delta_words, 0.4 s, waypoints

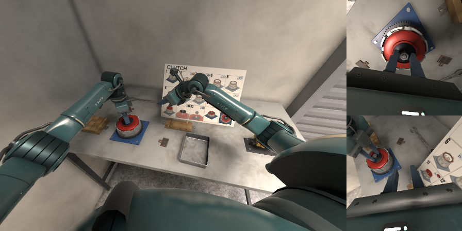R -48 359 475, -65 65 40, 52 -1 86, 30. L -233 441 434, 0 100 0, -45 0 89, 29. Base. Head -19 44. Camera 534, 0 69 72, 100 0 0

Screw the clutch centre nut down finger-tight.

R right 0 L right 0 tipaway 0 close 3 B500500500 E500500
